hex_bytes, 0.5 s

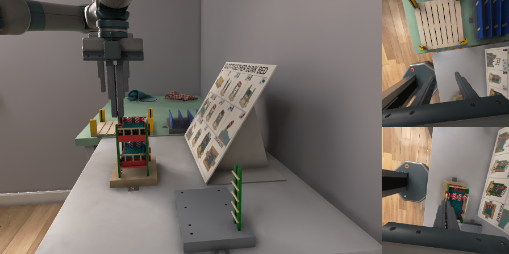R -172 128 687, 0 100 0, 99 0 13, 3. L -241 98 945, 0 100 0, 99 0 13, 60. Base. Camera 1085, 0 23 97, 100 0 0

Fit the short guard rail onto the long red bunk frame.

80680483F7DC7FD800F92800800800800800800871800800800
